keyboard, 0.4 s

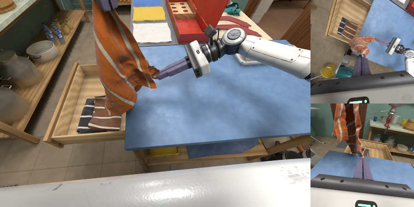R 19 346 364, -88 46 -10, -11 -1 99, 2. L -78 75 249, 8 100 3, 79 -8 61, 2. Base. Head -5 56. Camera 1250, 0 83 56, 100 0 0

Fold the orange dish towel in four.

R> d23 r12 s11 l3 L> a5 f6 s6 i1 e12 x1
